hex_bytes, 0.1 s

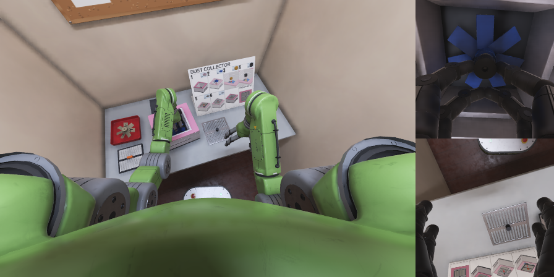R 160 591 262, 0 100 0, -100 0 -5, 126, tips 18 -74 147, 18 74 147, -18 74 147, -18 -74 147. L -190 748 430, 0 100 0, -44 0 90, 22, tips 18 19 146, 18 -19 146, -18 -5 141, -18 6 142. Base. Camera 1623, 0 91 41, 100 0 0

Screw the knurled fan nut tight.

8008008008008008000008008008008008008008008008008008008008067D17FF7FE7FFAC3F1E800800800800800800800800800800800800800800800
